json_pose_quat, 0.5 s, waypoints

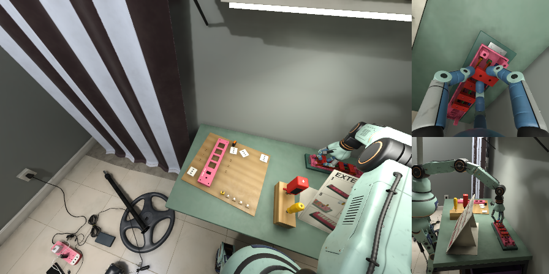R 605 -296 74, 1 1 -100, 100 -2 1, 25, tips 0 -20 146, 17 11 147, -19 10 147. Base. Camera 40 231 803, 58 17 -79, 29 -96 0
{"arm": {"position": [0.605, -0.296, 0.074], "rotation": [0.001, 0.715, 0.699, 0.006], "gripper": 0.025, "thumb": [0.000, -0.020, 0.146], "index": [0.017, 0.011, 0.147], "middle": [-0.019, 0.010, 0.147]}, "base": [0.000, 0.000, 0.000]}

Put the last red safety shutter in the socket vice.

{"arm": {"position": [0.606, -0.297, 0.068], "rotation": [-0.003, 0.707, 0.707, 0.013], "gripper": 0.010, "thumb": [0.000, -0.017, 0.145], "index": [0.011, 0.008, 0.145], "middle": [-0.013, 0.009, 0.145]}, "base": [0.000, 0.001, 0.001]}
